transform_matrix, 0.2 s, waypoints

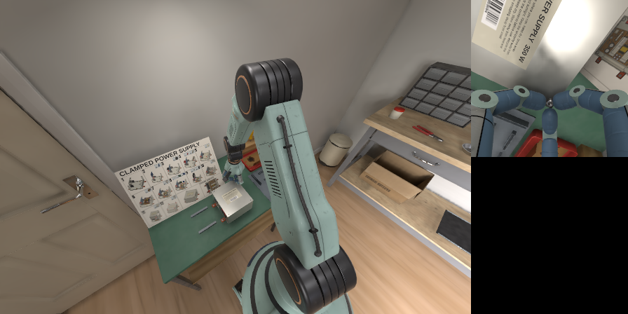R 427 -100 91, -1 0 -100, 100 0 -1, 10, tips 0 -13 132, 12 6 132, -11 7 131. Base. Camera 34 165 769, 56 -39 -73, -57 -82 0
matrix: 0.003 1.000 -0.011 0.427 1.000 -0.003 0.002 -0.100 0.001 -0.011 -1.000 0.091; gripper: 0.010; thumb: 0.000 -0.013 0.132; index: 0.012 0.006 0.132; middle: -0.011 0.007 0.131
base: 0.000 0.000 0.000

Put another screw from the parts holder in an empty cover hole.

matrix: 0.003 1.000 -0.011 0.427 1.000 -0.003 0.001 -0.100 0.001 -0.011 -1.000 0.091; gripper: 0.014; thumb: 0.000 -0.015 0.133; index: 0.013 0.008 0.133; middle: -0.012 0.008 0.132
